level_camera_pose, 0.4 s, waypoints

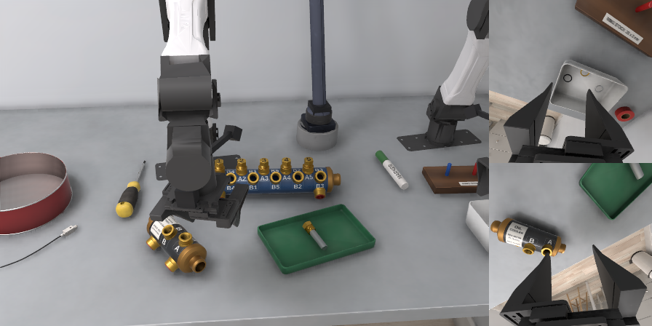R -50 527 629, 9 99 -6, 96 -10 -27, 75. L 457 535 724, -2 100 -2, 96 3 29, 61. Camera 636, 0 55 83, 100 0 0
R488632407509599494596490473075 L614634431498600498596503529061

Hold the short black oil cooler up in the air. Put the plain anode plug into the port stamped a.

R484633411513597481577478440075 L597634431497600494594505532056
